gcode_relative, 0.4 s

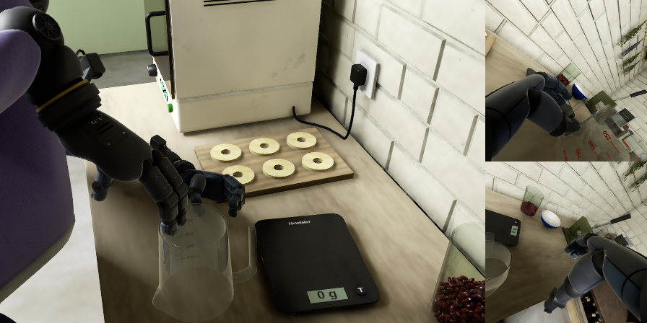R 407 72 282, 0 0 -100, 100 0 0, 83, tips 17 -11 104, 26 92 107, 7 92 107. L 367 319 86, 60 -80 -2, -80 -60 -1, 36, tips 17 -14 106, 26 -66 107, 7 -66 107. Camera 724 -287 655, -38 74 -56, 89 46 1

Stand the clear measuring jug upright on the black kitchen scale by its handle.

T2 G91 G1 X53.7 Y-12.9 Z-6.8 A-1.2 B-0.9 C3.1 S20.8
T2 M100 (thumb) 0.6 -8.0 -2.0
T2 M100 (index) 0.0 6.3 -1.7
T2 M100 (middle) 0.0 3.8 -1.2
